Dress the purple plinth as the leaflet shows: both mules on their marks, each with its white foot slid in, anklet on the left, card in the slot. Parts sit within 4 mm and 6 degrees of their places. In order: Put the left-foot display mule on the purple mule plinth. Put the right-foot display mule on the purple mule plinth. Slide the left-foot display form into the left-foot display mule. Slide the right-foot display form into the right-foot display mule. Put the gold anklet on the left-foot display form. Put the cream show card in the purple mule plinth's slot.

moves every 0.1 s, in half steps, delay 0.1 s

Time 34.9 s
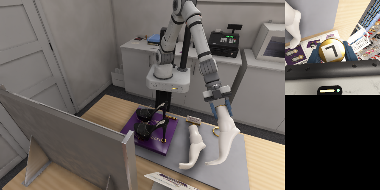C536 R586616370524572435587454482048e554520479

R449396505518498479500
R449396505518496479500
R449396507517496481500
R444398508519496483500
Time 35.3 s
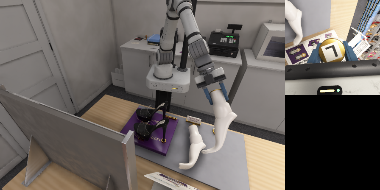C536 R576596372537576446580444477048e546516487

R438404508518496485500
R430410507520496486500
R421418508519496488500
R411434511523496489500
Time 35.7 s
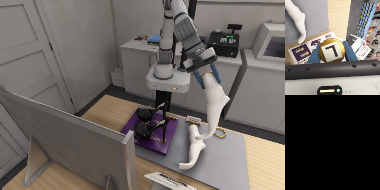C536 R563577374547578458574440471048e540515490

R402450512526498488500
R394474511531500490500
R392494511536500489500
R396514512537498490500
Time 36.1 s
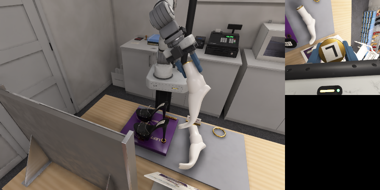C536 R543568377553581474570441460048e533517484

R402524512536496487500
R404530513536496487500
R406532514538496488500
R412536514536494489500
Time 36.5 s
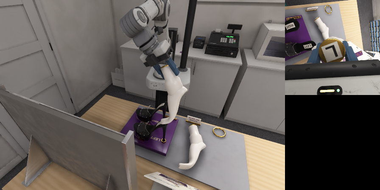C536 R524571381561579496566447447048e522525471

R424538511531494490500
R446538509520496492500
R468536506510498495500
R488522504
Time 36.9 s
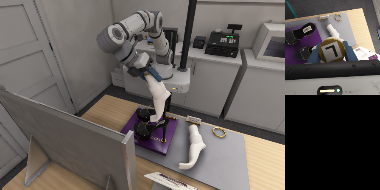C536 R510579383566575512565453440048e512537460

R497508503
hold
hold
R494518504499500497500
R486538510498500495500
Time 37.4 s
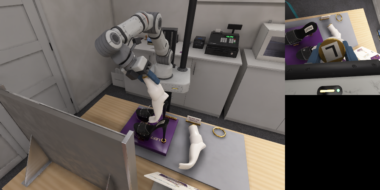C536 R509581383566574513565453440048e511538459

R474558514496500492500
R467564516496500492500
R472564513500500500500
R485556507505500510500
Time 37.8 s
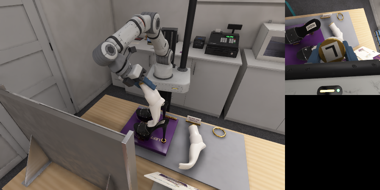C536 R505591386569572512563449441048e508539460

R509538499510500520500
R527522490512500527500
R535512485513500530500
R538512484513500528500
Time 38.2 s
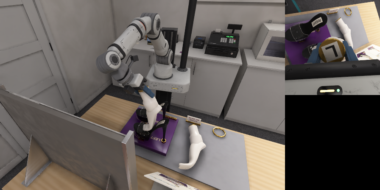C536 R505599386560578516568460438048e510539459

R536514483512500527500
R535518485512500527500
R529516489510500525500
R524516492510500520500
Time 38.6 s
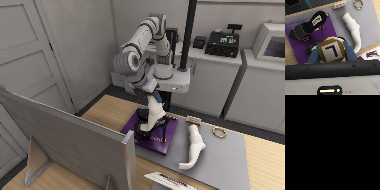C536 R512603382543587523574480435048e517540455

R518514491507500517500
R515514493505500515500
R515512495505500515500
R510514497505500515500
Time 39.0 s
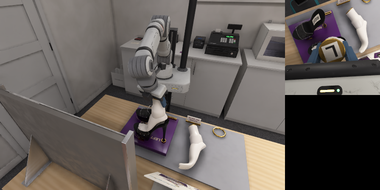C536 R516606380532590528575494435048e522541452

R507514498506500513500
R503514499505500510500
R500508500
R500502500501500503500
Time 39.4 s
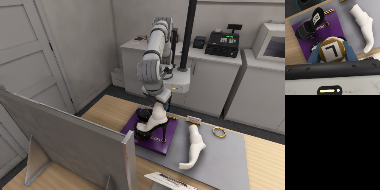C536 R518609380524592532575503434048e524543450

R499500502
hold
hold
R499500502500500500520
hold
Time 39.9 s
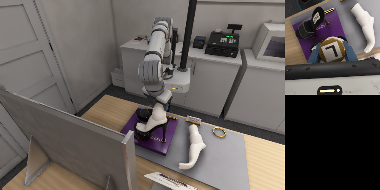C536 R518609380523592533575504434048e525543450

hold
hold
R500500500
hold
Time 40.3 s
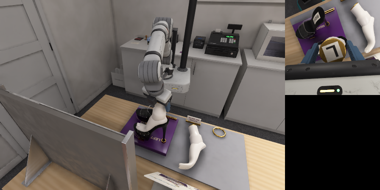C536 R518609380523592533575504434068e525543450

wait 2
R498478495
R493456489
R491436484491500501500
R493428483480500502500
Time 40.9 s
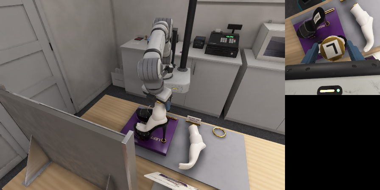C536 R517605379523592532575504434068e524543449

R501426485470498500500
R510430491464496500500
R515436495461496501500
R520434498461494503500
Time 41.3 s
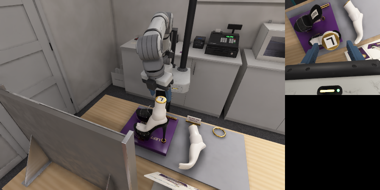C536 R517592376522596516576493436068e525536456

R528436504461494503500
R538440505461492503500
R550448509461490501500
R560454515463488502500
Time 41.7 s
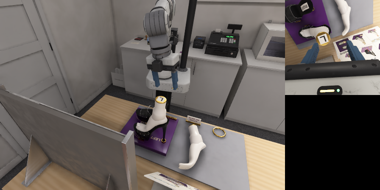C536 R522579376520598490579479443068e530524472

R572466519463486502500
R581476522463484504500
R589490525465482503500
R593502526467482503500
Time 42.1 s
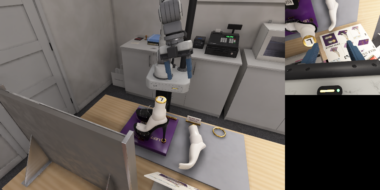C536 R536572379520593468585467458068e536515489

R591528526469484504500
R584554526471484505500
R570578523475486504500
R554592515479490505500
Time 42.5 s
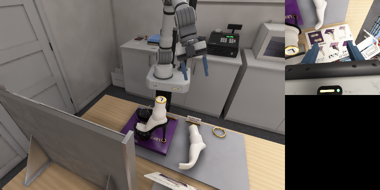C536 R554577384521584450590463476068e541511503

R539602510480494508500
R529606508481496510500
R519610507483496513500
R514612503484498516500
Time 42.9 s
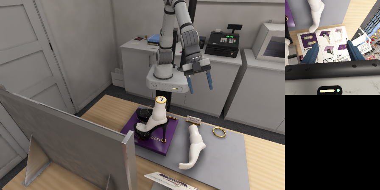C536 R563597386520578440593466486068e543511504

R510612501484498520500
R510612501484498522500
R509610503486498523500
R508610503485498524500
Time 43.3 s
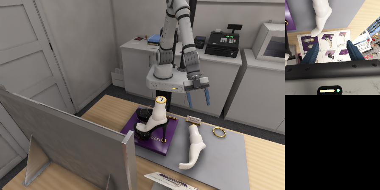C536 R566620386511573432597477491068e547514493

R506604502487496525500
R508594503487496525500
R506570502491496520500
R504550501493498514500
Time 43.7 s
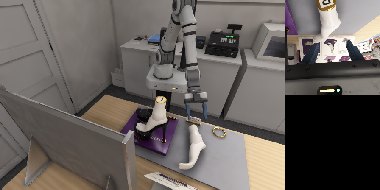C536 R567640387501567426600493495068e554522476

R502524501497498508500
hold
hold
hold
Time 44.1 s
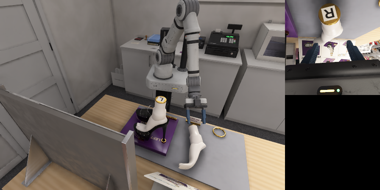C536 R568647387497565424600500496068e558526470

hold
R499516497498500499500
R498536495
R498556493
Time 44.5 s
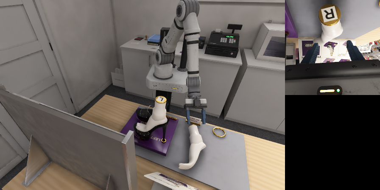C536 R568649387498565424600499496068e558526470

R500562489499500502500
R500562494
R500556494
R499546496
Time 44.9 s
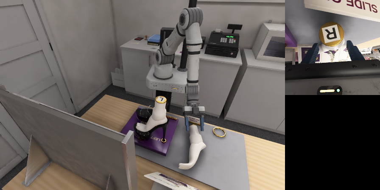C536 R568661385497565424600500496068e561535460

R499534496
R500518500
hold
hold
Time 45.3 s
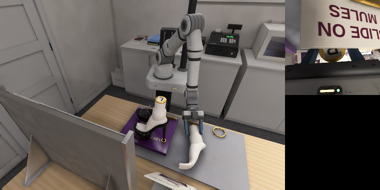C536 R567667384497564424600500496068e562540454

hold
R500500500
R500500500500500500460
R500500500500500500460
R500500500500500500460
hold
R500500500500500500460
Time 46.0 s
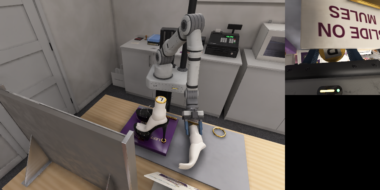C536 R567667384497564424600500496059e562540454

R500498500500500500460
R500498500500500500490
R500500500500500500490
R500500500500500500490
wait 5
R500488500
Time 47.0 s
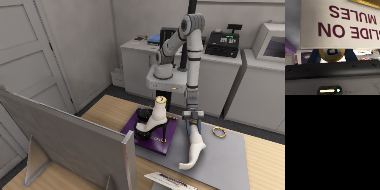C536 R567667384497564424600500496048e562540454

R500466500
R499436504501502496500
R495412513505502491500
R492400523511502487500
